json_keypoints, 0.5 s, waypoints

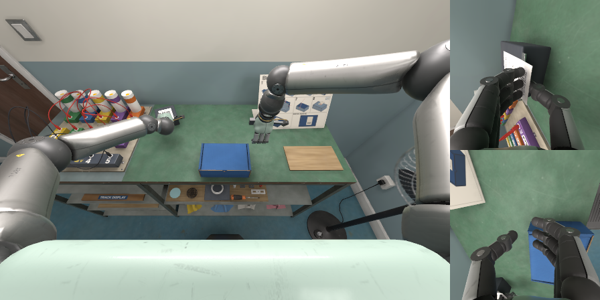R 589 -154 147, 20 0 -98, -98 1 -20, 25, tips 0 -22 145, 23 20 146, 0 20 146, -23 20 146. L 764 330 80, 76 31 -57, -52 -23 -82, 2, tips 0 9 145, 23 -9 147, 0 -10 147, -23 -10 146. Base. Head 0 54. Camera 128 0 681, 58 0 -82, 0 -100 0
{"right": {"points": [564.5, -154.2, 264.9, 610.7, -154.4, 151.9, 567.0, -154.0, 142.9], "thumb": [0.0, -22.0, 144.5], "index": [23.0, 19.9, 146.3], "middle": [0.0, 20.3, 146.3], "ring": [-23.0, 20.4, 146.3]}, "left": {"points": [672.1, 293.0, 148.5, 758.0, 327.5, 71.4, 769.2, 332.5, 89.1], "thumb": [0.0, 9.4, 144.7], "index": [23.0, -9.0, 147.3], "middle": [0.0, -9.9, 147.1], "ring": [-23.0, -10.2, 146.3]}, "base": [0.0, 0.0, 0.000], "head": [-0.001, 0.949]}

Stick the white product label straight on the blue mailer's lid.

{"right": {"points": [565.2, -153.6, 264.8, 611.4, -153.8, 151.8, 567.6, -153.5, 142.8], "thumb": [0.0, -22.1, 144.4], "index": [23.0, 20.2, 146.7], "middle": [0.0, 19.4, 146.4], "ring": [-23.0, 20.7, 146.3]}, "left": {"points": [672.9, 292.6, 147.7, 758.3, 327.7, 70.5, 768.8, 332.4, 86.8], "thumb": [0.0, -3.9, 137.2], "index": [23.0, 3.9, 142.3], "middle": [0.0, 1.1, 142.4], "ring": [-23.0, -2.3, 142.6]}, "base": [-0.1, 0.2, 0.000]}
